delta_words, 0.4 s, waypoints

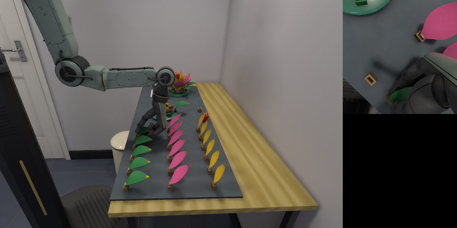R -129 457 692, -77 59 -23, 59 80 8, 3, tips 20 45 149, 31 68 150, 8 66 150, -13 48 79. Base. Camera 509, 0 47 88, 100 0 0

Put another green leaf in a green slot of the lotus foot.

R up 6 close 3t500506498i500496499m500495498r500500499 B500500500
